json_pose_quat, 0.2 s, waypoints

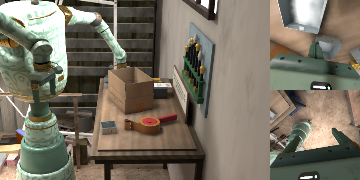R 288 -384 1139, 2 0 -100, 1 -100 0, 110. L 305 581 840, 19 -7 -98, 33 94 0, 2. Base. Camera 984 -1472 1693, -26 89 -38, 96 29 2
{"right": {"position": [0.288, -0.384, 1.139], "rotation": [0.000, -1.000, -0.004, -0.008], "gripper": 0.110}, "left": {"position": [0.305, 0.581, 0.840], "rotation": [0.098, 0.166, 0.981, -0.018], "gripper": 0.002}, "base": [0.000, 0.000, 0.000]}

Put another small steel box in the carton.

{"left": {"position": [0.305, 0.581, 0.858], "gripper": 0.000}}
